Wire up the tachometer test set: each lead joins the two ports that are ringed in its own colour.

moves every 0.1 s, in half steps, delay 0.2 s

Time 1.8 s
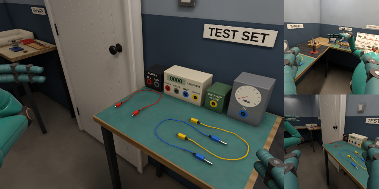C531 R523557286468506595595498532126t500425646i512574647m488574647e545614188 L431541330592507461461495408126t500575645i512426647m488426647e383602389

hold
B504501499
B514502496
B527504493
B541507490
B551509487
B558509485
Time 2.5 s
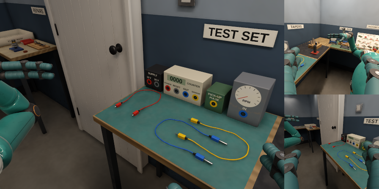C531 R530556292470506595595497530126t500425646i512574647m488574647e550614194 L439541337591507460460495409126t500575645i512426647m488426647e392602398

B561509484
B561510484
B557509485
B550508487
B540506489
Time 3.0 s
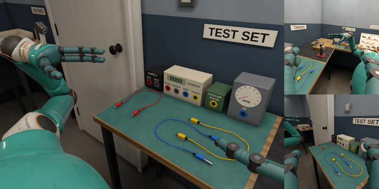C531 R553557312475506597597498525126t500425646i512574647m488574647e567614211 L465542362589507454454495411126t500575645i512426647m488426647e421602425

B527505492
B514502496
hold
hold
hold
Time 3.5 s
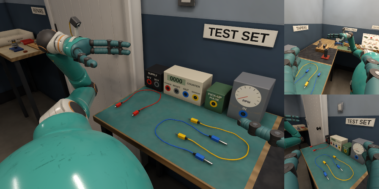C531 R562557318478506597597498523126t500425646i512574647m488574647e574614218 L476541371587507452452495412126t500575645i512426647m488426647e434602435

hold
hold
hold
hold
E503501
E519509
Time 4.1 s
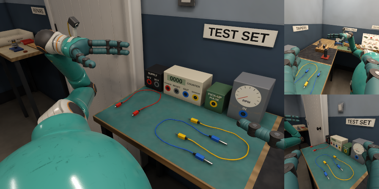C531 R562557318478506597597498522126t500425646i512574647m488574647e574614218 L475541371587507452452495412126t500575645i512426647m488426647e433602435

E542520
E558528
E553527
hold
hold
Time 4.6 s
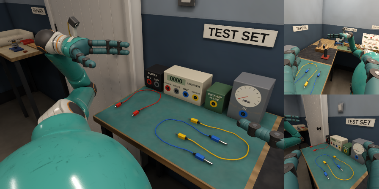C531 R562557318478506597597498522126t500425646i512574647m488574647e574614218 L475541371587507452452495412126t500575645i512426647m488426647e433602435

hold
hold
hold
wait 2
L515496498501496513500t500492500i500508500m500508500
L533490498500490532500t500488500i500512500m500512500
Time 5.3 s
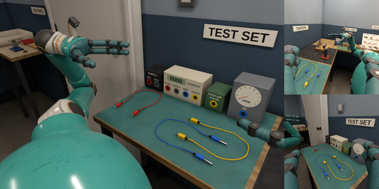C531 R562557318478506597597498522126t500425646i512574647m488574647e574614218 L476541371587508452453494412126t500575645i512426647m488426647e433602435

L553486493500488548500t500489500i500511500m500511500
L570486493495488558500t500491500i500511500m500511500
L581492501487492555500t500493500i500511500m500511500
L585500508479498548500t500494500i500511500m500511500
L585508517471502542500t500494500i500511500m500511500
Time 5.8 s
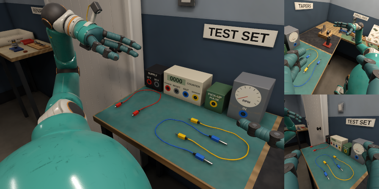C531 R562556318478506597597498522126t500425646i512574647m488574647e574614218 L490539370580542458467474409099t500560646i512443647m488443647e416573433

L582520523461504529500t500494500i500511500m500511500
L579532522454508516500t500493500i500511500m500511500
L579542527444506506500t500492500i500511500m500511500
L581550537436494497500t500491500i500512500m500512500e514542522
L580564540432486492500t500491500i500512500m500512500
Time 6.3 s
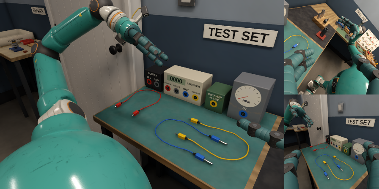C531 R562557318478506597597498522126t500425646i512574647m488574647e574614218 L514546376567536436473431433071t500549646i512461647m488461647e407554424

L572568542433476494500t500491500i500512500m500512500
L562566537436468497500t500491500i500511500m500511500
L555568533438462500500t500489500i500506500m500506500
L557570528438462505500t500488500i500505500m500505500
L563572522440462511500t500487500
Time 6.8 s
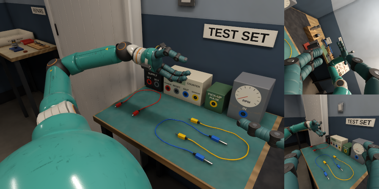C531 R562556318478506597597498522126t500425646i512574647m488574647e574614218 L531562386582499443481405474044t500536646i512476647m488475647e411580432

L567572518444462518500t500493498i500507498m500507498
L567568513450464526500t500497500i500501500m500501500e555498517
L564564512457466529500t500498500
L565562510460466539500e580492517
L562558504463464548500t500498500e595488514
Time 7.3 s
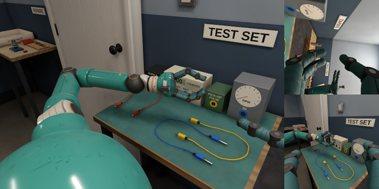C531 R562556318478506597597498522126t500425646i512574647m488574647e574613218 L549581392597495477500402521029t500525646i512479647m488479647e424587436

L549554493470468558500i500499500m500499500e599468509
L533550486476474564500e598456503
L520544482482478570500
L509538479485482572500
L502534478485484572500
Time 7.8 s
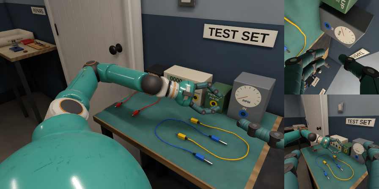C531 R562557318478506597597498522126t500425646i512574647m488574647e575614218 L561596391590543499538422550028t500523646i512478647m488478647e450579437

L500532479485486572500
L502528478485490572500
L500526475483492572500
L497524474483492572500
L495524475483492569500e587478451
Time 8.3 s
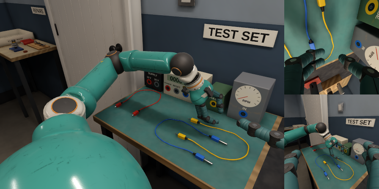C531 R562557318478506597597498522126t500425646i512574647m488574647e575614218 L560605384545589496570468564028t500523646i512478647m488478647e475569430

L495518480486494556500e569484455
L497512486490496540500e548496466
L497510495494498522500e527500483
L499504498e510504492
hold
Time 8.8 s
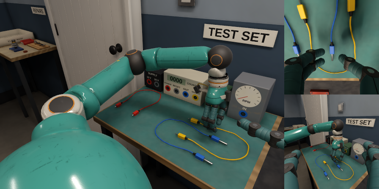C531 R562557318478506597597498522126t500425646i512574647m488574647e574614218 L558610379502599485573509568028t500523646i512478647m488478647e491567420

hold
L500510500500496500500
L502520499500494500500
L503534496500492500500
L503544496500492500500
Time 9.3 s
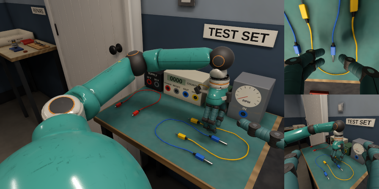C531 R562557318478506597597498522126t500425646i512574647m488574647e574614218 L558612379502599485572509569028t500523646i512478647m488478647e491568420

L503544496500494500500
L501536497t500495500i500505500m500505500
L499526498i500506500m500506500
L500516500t500495500
Lt500495500i500506500m500506500
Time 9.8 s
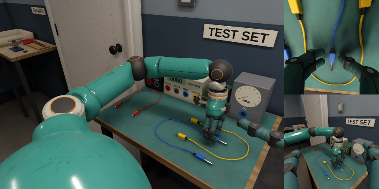C531 R562557318478506597597498522126t500425646i512574647m488574647e574614218 L558622378503599485568509572020t500519646i512482647m488482647e492573421

L500506500t500495500i500506500m500506500
Lt500495500i500506500m500506500
Lt500495500i500506500m500506500
Lt500496499i500503499m500503499
Lt500489495i500508496m500508496
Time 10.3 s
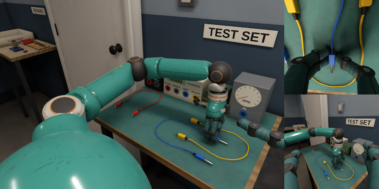C531 R562557318478506597597498522126t500425646i512574647m488574647e574614218 L559622378503599486568508573011t500516646i512488648m488488648e492573421

Lt500481491i500514493m500514493
Lt500480490i500515493m500515493
L499502498i500515493m500515493
L499492498500496500500t500481491e497486499
L497476499500492500500
L497452504502486499500t500483492i500514494m500513494
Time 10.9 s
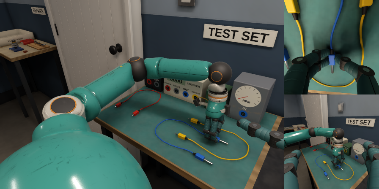C531 R562557318478506597597498522126t500425646i512574647m488574647e574614218 L559622378503599486568509573008t500514645i512489646m488489646e492573421

L494440510502478499500t500487495i500511496m500510496
L483436530508464493500
L469448552511454487500
L456464573511446482500t500486494
L450476587510440481500e409478542
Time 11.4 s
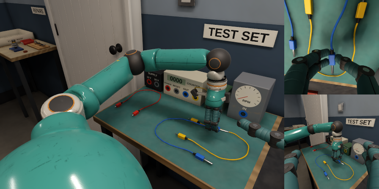C531 R562557318478506597597498522126t500425646i512574647m488574647e574614218 L556609383509599491550503586008t500514645i512489647m488489646e485564424

L448486595506434485500e409480535
L444490597499432494500
L445496599489432501500
L446506601483432507500
L454514594482434508500
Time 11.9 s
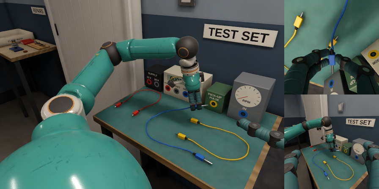C531 R562556318478506597597498522126t500425646i512574647m488574647e574614218 L542604407521598505494496600008t500514645i512489647m488489646e461561433

L464522584483438510500
L483534560488446507500e481504504
L499542539495456503500e497506502
L507534521497470499500
L507526512499480498500
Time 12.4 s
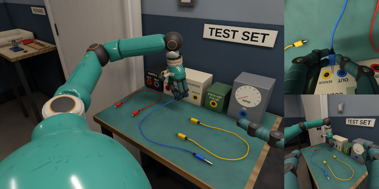C531 R562556318478506597597498522126t500425646i512574647m488574647e574614218 L533610428513599500441508580008t500514645i512489647m488489646e453563435

hold
L502504499
L502500499
hold
Lt500483492i500513494m500512495
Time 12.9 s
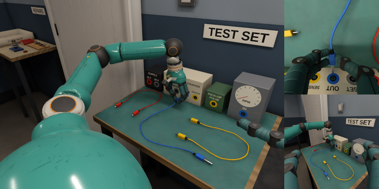C531 R562557318478506597597498522126t500425646i512574647m488574647e574614218 L535614430513599500431509572008t500514645i512489647m488489646e453565435

L502498503498498501500t500478489i500518492m500516493
L507498508t500477488i500518491m500517492
L508498510497498504500
L509498511497498504500
L511500512
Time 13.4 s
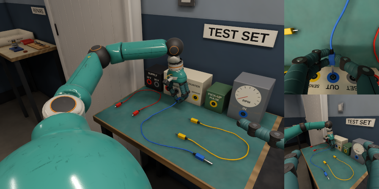C531 R562557318478506597597498522126t500425646i512574647m488574647e574614218 L536614432512599499430509571007t500513645i512489646m488489646e455565435

L511500512t500478489
L513500516
L514500517
L514500517
L514500517
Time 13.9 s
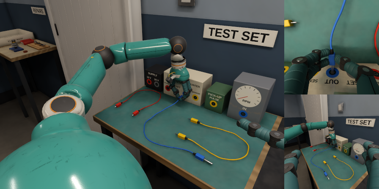C531 R562557318478506597597498522126t500425646i512574647m488574647e574614218 L539614436511599498430509571007t500513645i512489646m488489646e459566435

L516500521t500475487i500521490m500520491
L516502521t500472484i500523488m500522489
L519500526502498499500t500470482i500526487m500524488
L523500529i500525487m500525487
L520500523
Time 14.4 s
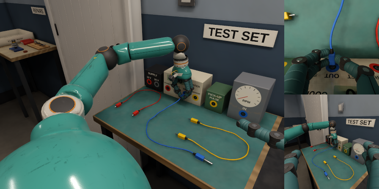C531 R562556318478506597597498522126t500425646i512574647m488574647e574614218 L542614439511599498430509571007t500513645i512489646m488489646e462567434

hold
L509500511
L503500505
L499500503
L497500499
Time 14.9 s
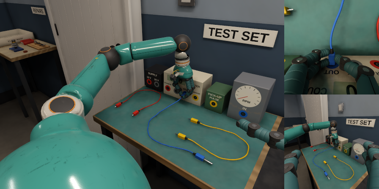C531 R562556318478506597597498522126t500425646i512574647m488574647e574614218 L542614440511599498430509571007t500513645i512489646m488489646e463567434

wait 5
L497500499
hold
hold
Lt500484492i500513494m500513494
L498500501t500501500i500501500m500501500
Lt500501500i500499500m500499500
L497496499t500502500i500498500m500498500
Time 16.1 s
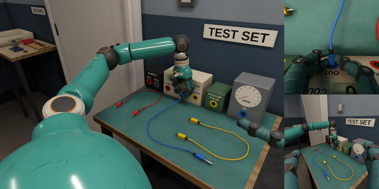C531 R562557318478506597597498522126t500425646i512574647m488574647e574614218 L542614439511599499430509571007t500513645i512489646m488489646e462567434

L496488497500496500500t500503500i500497500m500497500
L497476495500488500500t500508500i500491499m500491499
L493462483501476497500m500491499
L491454471505466493500i500494500m500494500e483468498
L495462459508454486500
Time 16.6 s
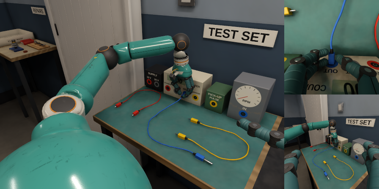C531 R562557318478506597597498522126t500425646i512574647m488574647e574614218 L541609438512599500424509564024t500521645i512481646m488480646e461565434

L503474452509444479500
L509484451506438474500
L511488450502436471500
L512494448494434476500
L514498447485434481500t500500501
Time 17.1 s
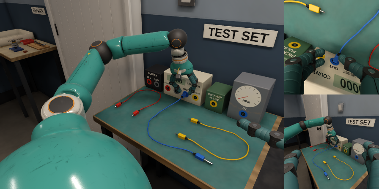C531 R562557318478506597597498522126t500425646i512574647m488574647e574614218 L542602426526595516405523520028t500523645i512478647m488478647e456560434

L514504447482434487500e527490492
L513508449478434494500
L514516451480434505500
L515526453484436516500
L517532456490438524500
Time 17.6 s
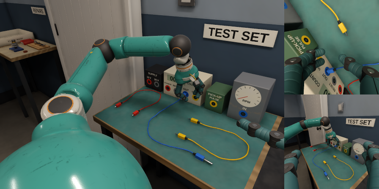C531 R562556318478506597597498522126t500425646i512574647m488574647e574614218 L545604412523596516414527458028t500523646i512478647m488478647e465559431

L514530460493444524500
L508522470496458518500
L506516483498472513500
L502508492499486507500
hold
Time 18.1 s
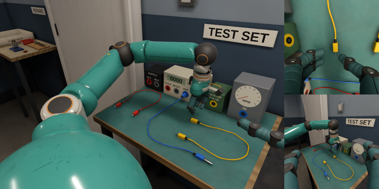C531 R562557318478506597597498522126t500425646i512574647m488574647e574614218 L548610403498599515436510424028t500523646i512478647m488478647e482560424

hold
hold
L500508500e500498500
L502518499500498500500e500500500
L502532499500496500500
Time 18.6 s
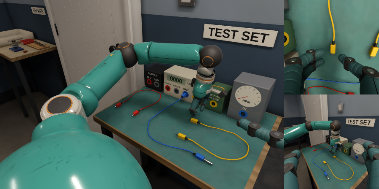C531 R562556318478506597597498522126t500425646i512574647m488574647e574614218 L548611402495599514438508422028t500523646i512478647m488478647e483560424

L502542499
L500540500500498500500
L500536500t500495500i500504500m500504500
L500524500t500494500i500505500m500505500
L500514500t500494500i500505500m500505500
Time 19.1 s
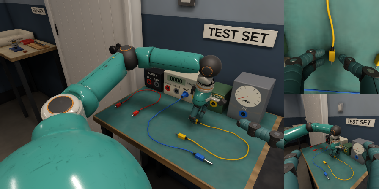C531 R562557318478506597597498522126t500425646i512574647m488574647e574614218 L548622402495599514440508420024t500521646i512480647m488480647e484564425

L500508500t500494500i500505500m500505500
L501508502t500494500i500505500m500505500
Lt500494500i500505500m500505500
Lt500495500i500505500m500505500
Lt500499500i500501500m500501500
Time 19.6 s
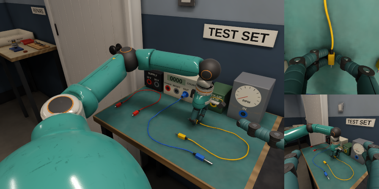C531 R562556318478506597597498522126t500425646i512574647m488574647e574614218 L548622402495599514440508420011t500514646i512486647m488485647e484565425

Lt500492496i500506497m500506497
Lt500485493i500512495m500512495
Lt500479490i500515493m500516493
Lt500481491
L499504503i500514494
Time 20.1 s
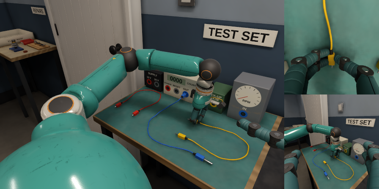C531 R562557318478506597597498522126t500425646i512574647m488574647e574614218 L548622402495599514440508420007t500512645i512488646m488487646e484565425

L500492504500502500500
L500478504500506500500
L501452502499514498500t500484492i500512495m500513495
L503434501498522497500t500487494i500510496m500510496
L505436502500534491500
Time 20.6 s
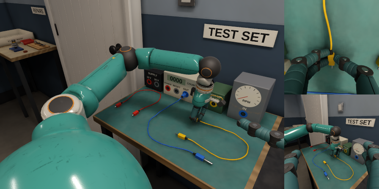C531 R562557318478506597597498522126t500425646i512574647m488574647e574614218 L548615403497599514434508425007t500512645i512488646m488487646e483563425

L507450505500546484500
L509464509503556477500e455484518
L512474509507560476500t500486494m500511496
L515480510511564482500t500487494
L518488511514566492500
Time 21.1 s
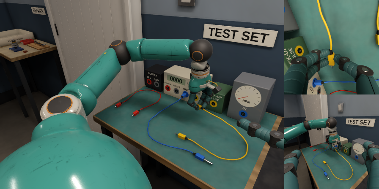C531 R562556318478506597597498522126t500425646i512574647m488574647e574614218 L551605404519597513412523458007t500512645i512488646m488487646e474558428

L519496510515566503500
L520500512513568511500
L520504512510568517500
L520508512505566522500
L519516514502564524500t500485493i500511495m500512495
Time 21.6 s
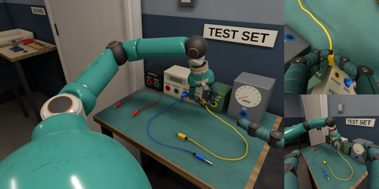C531 R562557318478506597597498522126t500425646i512574647m488574647e574614218 L556603407524597510404521520007t500512645i512488646m488487646e475560428

L519524514498562522500t500486494i500511496e535512485
L520534516501556513500t500487494i500510496m500511496e526516490
L519542517502548503500e511520499
L512538514502536499500
L508526510502524499500
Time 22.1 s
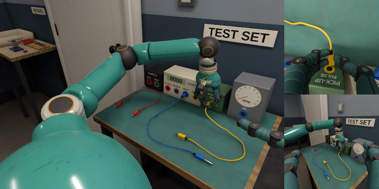C531 R562556318478506597597498522126t500425646i512574647m488574647e574614218 L561611411513599502426509566007t500512645i512488646m488487646e482564426

L505512504
hold
L500500500500500500500
hold
Lt500484493i500512495m500513495
L502498503502500499500t500479489i500516493m500517493
L507498508503498498500t500478488i500517492m500517492
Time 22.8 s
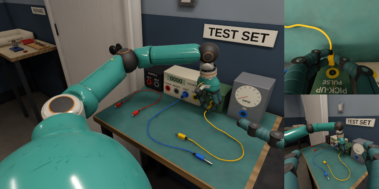C531 R562557318478506597597498522126t500425646i512574647m488574647e574614218 L562614412514599501433509574007t500512645i512488646m488487646e482566426

L511500512m500518492
L512500514
L512500514
L511500512
L511500515
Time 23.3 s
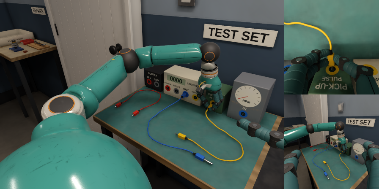C531 R562557318478506597597498522126t500425646i512574647m488574647e574614218 L565614415514599502433508574006t500511644i512488646m488487646e484567425

L511500516t500476487i500520491m500520491
L515500519t500473484i500522489m500523489
L516500521t500471481i500524487m500525487
L512502518t500471482
L512502518503498496500i500524488
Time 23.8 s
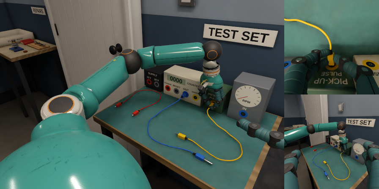C531 R562556318478506597597498522126t500425646i512574647m488574647e574614218 L567614417514599501433508574006t500511644i512488646m488487646e486567424

L509500511
L503500505
L499502503
L497500499
hold
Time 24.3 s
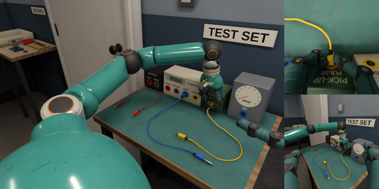C531 R562556318478506597597498522126t500425646i512574647m488574647e574614218 L567614417514599502433508574006t500511644i512489646m488487646e485567424

Lt500473484i500522489m500523489
Lt500478488i500518492m500519491
Lt500479489i500517492m500518492
Lt500480489
Lt500487493i500511495m500512494
L500500500t500501499i500499499m500500498
Lt500511501i500491500m500492500
L500498500t500512502i500489501m500491501
L499488498500496500500t500511501i500489501m500492501
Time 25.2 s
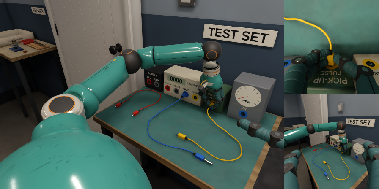C531 R562557318478506597597498522126t500425646i512574647m488574647e574614218 L567614417515599503433508574012t500514644i512486646m488484646e485567424

L495476496500490500500t500505501i500495501m500496501
L484462484498476497500t500501500i500499500m500499500
L472454470498464492500
L461460460499450482500i500501500e455470518
L456474454498442476500e444474522
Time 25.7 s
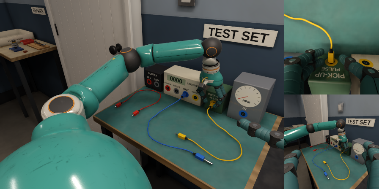C531 R562557318478506597597498522126t500425646i512574647m488574647e574614218 L564608415516599504424510564029t500524646i512477647m488477647e482564425

L452484451494436473500
L451490449488434475500
L451494449482432480500
L451498449477432488500
L453502448476432495500e489490501
